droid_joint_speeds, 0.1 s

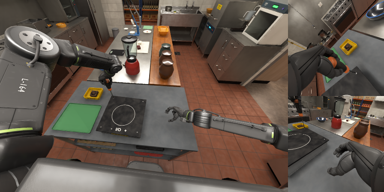R joints 63 63 -102 123 23 -27 92, 417 -118 172, -10 51 -85, 98 21 1, 44, tips 13 11 105, 20 68 105, 6 68 105, -8 34 55, -18 33 50. L joints 110 25 -143 79 89 -76 134, 584 306 252, 0 1 -100, -10 -100 -1, 25, tips 13 -20 104, 20 -57 106, 4 -58 106, -9 -36 47, -18 -35 43. Torso joints 919. Base. Head 6 51. Camera 130 6 723, 62 6 -78, 10 -99 0

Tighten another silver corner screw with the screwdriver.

[0.01, -0.01, 0.00, 0.00, 0.01, 0.00, 0.00, 0.45, 0.000, 0.000, 0.000, 0.000, 0.000, 0.000, 0.000, 0.000, 0.000, 0.000, 0.000, 0.000, 0.000, 0.000, 0.000, 0.03, 0.69, 0.28, 0.67, -1.23, 0.48, -0.95, 0.87, 0.000, 0.000, 0.000, 0.000, 0.000, 0.000, 0.000, 0.000, 0.000, 0.000, 0.000, 0.000, 0.000, 0.000, 0.000, -0.001, 0.000, 0.000, 0.00, 0.00, 0.00]
